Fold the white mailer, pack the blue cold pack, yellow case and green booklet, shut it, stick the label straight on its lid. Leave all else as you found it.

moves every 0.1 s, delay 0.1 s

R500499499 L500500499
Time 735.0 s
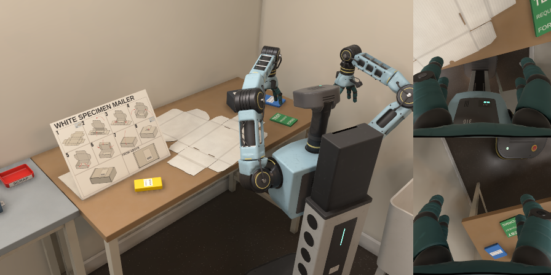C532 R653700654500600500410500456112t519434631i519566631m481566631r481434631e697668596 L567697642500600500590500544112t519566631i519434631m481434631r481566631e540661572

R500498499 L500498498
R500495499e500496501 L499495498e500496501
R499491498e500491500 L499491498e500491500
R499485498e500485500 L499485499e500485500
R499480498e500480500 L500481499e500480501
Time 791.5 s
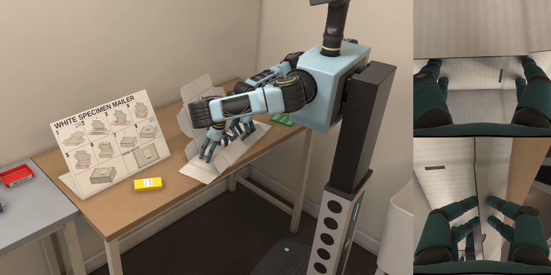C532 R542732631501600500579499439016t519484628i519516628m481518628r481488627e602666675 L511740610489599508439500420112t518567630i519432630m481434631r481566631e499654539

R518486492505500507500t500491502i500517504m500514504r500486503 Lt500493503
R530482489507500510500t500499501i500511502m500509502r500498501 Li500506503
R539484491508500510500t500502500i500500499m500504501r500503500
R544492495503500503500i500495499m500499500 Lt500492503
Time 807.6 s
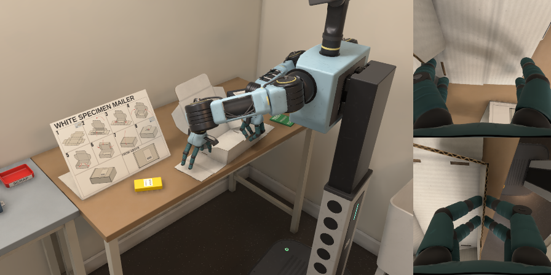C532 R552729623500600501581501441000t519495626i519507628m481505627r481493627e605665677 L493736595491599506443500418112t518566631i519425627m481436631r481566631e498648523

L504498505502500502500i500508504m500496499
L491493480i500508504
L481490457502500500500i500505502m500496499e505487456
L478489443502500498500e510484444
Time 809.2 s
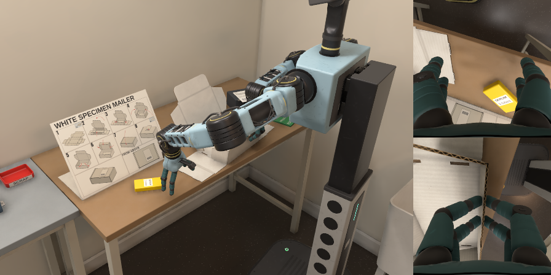C532 R552729623500600501581501442000t519495626i519507628m481505627r481493627e605665677 L476728548510597523445524420112t518566631i519434631m481434631r481566631e515638486

L501500500
hold
hold
hold
R501500501498502500500 L492500505502502499500
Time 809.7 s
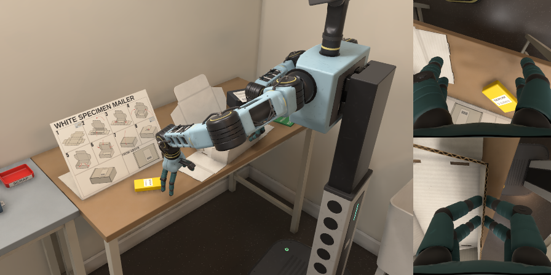C532 R552729623500600501581501442000t519495627i519507628m481505627r481493627e605665677 L476728548510597523445524420112t518566631i519434631m481434631r481566631e515638486

R502496501497506501500 L483501509503505497500
R503492503495506503500r500530478 L476501512504506497500
R505488504493504505500 L477501512504506497500
R506486506491502507500 L485500508
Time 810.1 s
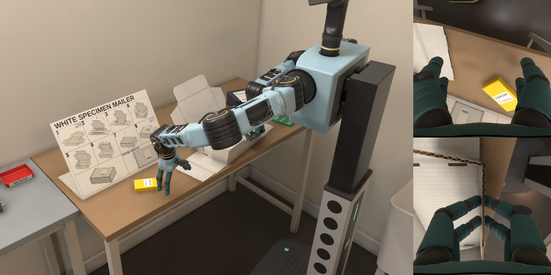C532 R552729623499600498578500438000t519494627i519506627m481506628r481494627e607665678 L471729550513596525442528423112t518566631i519434631m481434631r481566631e512639489

R508486507490501508500 L494499504502502500500
R508486507490500508500i500472480m500474482r500528480
R508487507490500508500 L502499501
R506491505493500506500 L507499507500500500500
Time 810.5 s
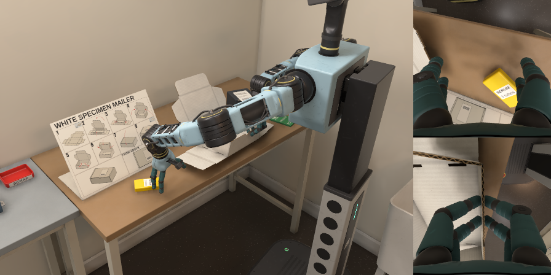C532 R554724625491599489577500436000t519493627i519506627m481507628r481494627e615663683 L467729552516595527440531426112t518566631i519434631m481434631r481566631e510640493

R503495503 L513498515
L518497521
L519496523
L518497521
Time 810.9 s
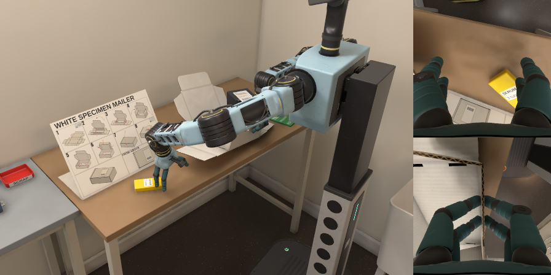C532 R555722626486598483577500436000t519493627i519506627m481507628r481494627e621663685 L470728556516595527440531426112t518566631i519434631m481434631r481566631e510640493

L516498519
L515499516
R501501499500500499500 L513499514
R499505497502500498500 L510499510
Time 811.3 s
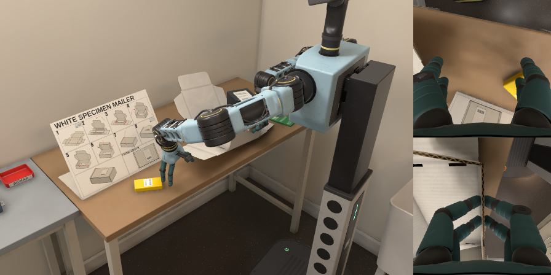C532 R555722626486598483577500436000t519493627i519506627m481507628r481494627e621662685 L475728562516595527440531426112t518566631i519434631m481434631r481566631e509641494

R497507495505500496500 L508498507
R497510494507500495500 L506498506
R496510494507500494500 L506498506
R497511494507499494500 L508498509m500498499
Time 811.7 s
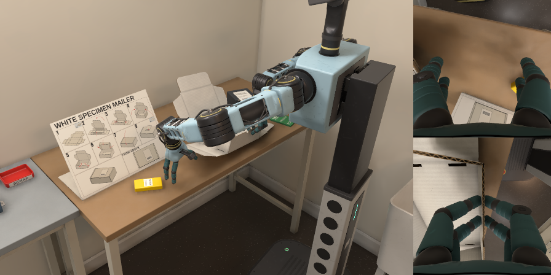C532 R554724625490599488577500436000t519493627i519506627m481506628r481494627e616663683 L478728565516595527440531426112t518566631i519434631m481435631r481566631e509641494

R497512495507499494500 L510497511m500497499e496497505
R498513495507500494500 L512497513
R498513496507500495500 L512496514t500498500i500502501m500499500r500498501
R499510497505500496500 L513494515502500500500t500495502i500508503m500508503r500492503
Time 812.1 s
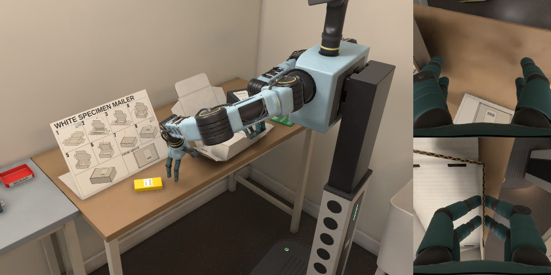C532 R553728624497600496577500436000t519493627i519506628m481506628r481494627e609665679 L480727568516595527440531426112t518566631i519434631m481434631r481566631e508640495

L513489515503500500500t500489503i500518505m500518505r500483505
L513486515504499500500t500480504i500532505m500532505r500469505
L513485515505499499500t500479503i500533503m500533502r500467503
L514486516t500478501i500535498m500535498r500464498
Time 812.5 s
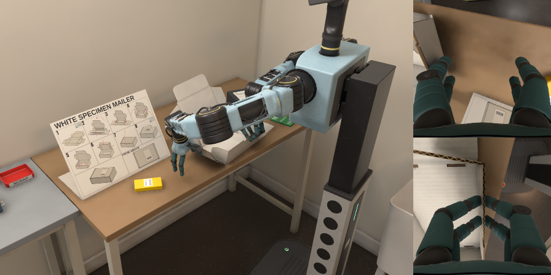C532 R552729623500600500577500436000t519493627i519506628m481506628r481494627e605665677 L484724573516594529440533427089t518555634i519450636m481449636r481552636e508640496

L515488518504500498500t500485499i500523496m500524496r500475496
L517489520504500498500t500510496i500479494m500481495r500518495
L518491521504500498500t500504495i500475494m500482496r500518496
Rm500474481r500528479 L518493521503500498500t500515496i500459492m500471497r500529497
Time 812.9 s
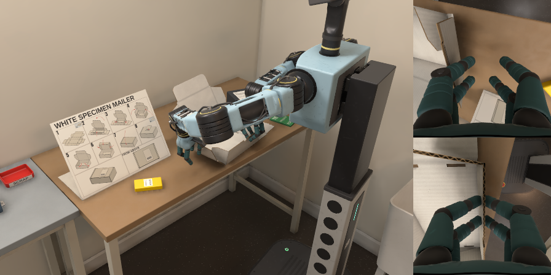C532 R552730623500600500577500436000t519494627i519506628m481506628r481494627e605665677 L489720579517592534441537428041t518536635i519479634m481478634r481522634e508639496

L517493520502500498500t500499498i500478493m500492497r500508497
L516494520502500498500t500507500i500478494m500490499r500510499
L516495519t500501500i500488496m500498499r500502499
L515496518i500493499m500498500
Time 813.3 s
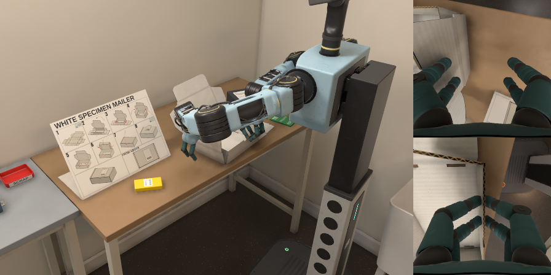C532 R552730623500600500577500436000t519494627i519506628m481507628r481494627e605665677 L494718585519591537442541429084t518546631i519446627m481455631r481545631e506640498

L515496517501500500500i500504503
L513497515t500494500i500520505m500510500r500490500
L511497513502499501500t500487500i500532503m500522499r500479499
L511498512t500477498i500542497m500535494r500466495e496498507
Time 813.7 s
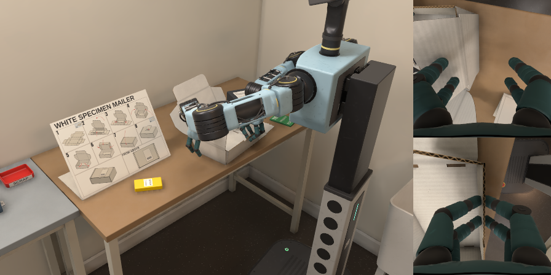C532 R552730623500600500577500436000t519494627i519506628m481507628r481494627e605665677 L499717591520591538443542429085t518547631i519446629m481454631r481546631e505640501

L511498512t500474495i500541491m500537490r500463490
L511498513500500501500t500504500i500492501m500490501r500509501
L512499514499500501500t500508501i500481503m500483503r500516503
L514501517498500502500t500513503i500470505m500477505r500523505
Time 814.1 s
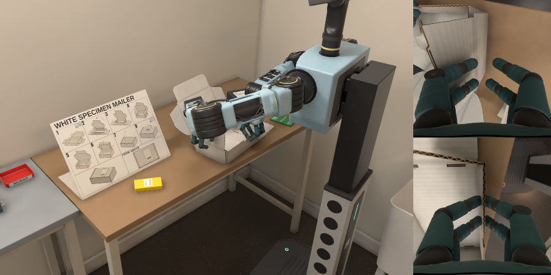C532 R552730623500600500577500436000t519494627i519506628m481507628r481494627e605666677 L502716595519590539443542430021t518523629i519486626m481487626r481514626e503640503

L516503519496500503500t500502501m500492501r500508501
L519508523494500505500t500502500i500482500m500496500r500505500
L520514524492500506500i500483500m500498500r500502500
L516513519494500505500i500485500
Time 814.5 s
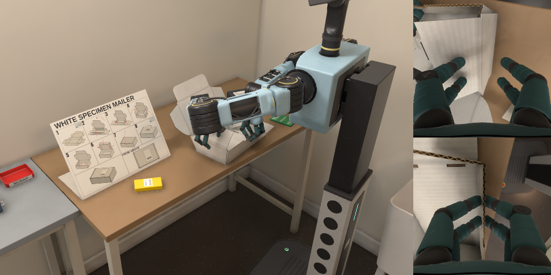C532 R552730623501600501577500436000t519494627i519506628m481507628r481494627e605666677 L507717600516592535442538428053t518535631i519466631m481466631r481534631e501640509

hold
Li500494500
Li500497500
Li500500501
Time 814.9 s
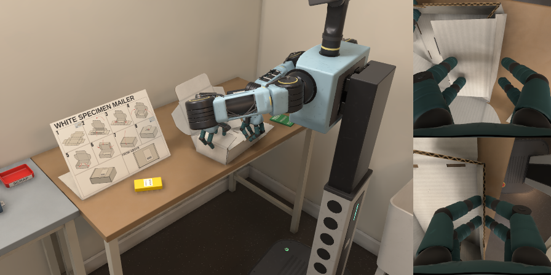C532 R552730623500600500577500436000t519494627i519506628m481507628r481494627e605666677 L510720605512594531440532427065t518536631i519455631m481464631r481536631e499642517

Li500502501
L501501501499500501500i500504501
Li500505501
Li500507500
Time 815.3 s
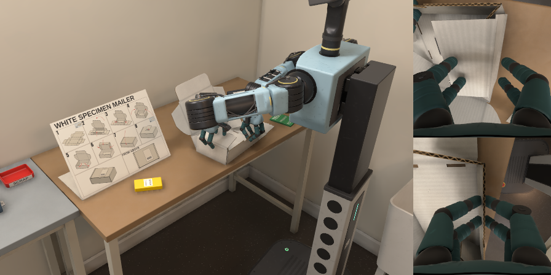C532 R552730623500600500577500436000t519494627i519506628m481507628r481494627e605666677 L510720605512594531440532427065t518536631i519455631m481464631r481536631e499642517

R499503502 Li500508500
R496503504 Li500509500
R494503506 Li500510500
R494503506 Li500510500
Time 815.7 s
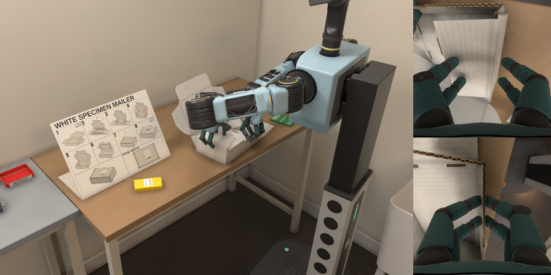C532 R552730623501600500577500436000t519494627i519506628m481507628r481494627e605666677 L511720605512594531440532426062t518536631i519458631m481464631r481536631e498642517

Li500509500
R498503503t500508497i500481488m500481489r500519488 Li500509500
R501500501t500502499i500495498m500495498r500505498 Li500509500
R502498500t500499500i500502500m500502500r500499500 Li500509500
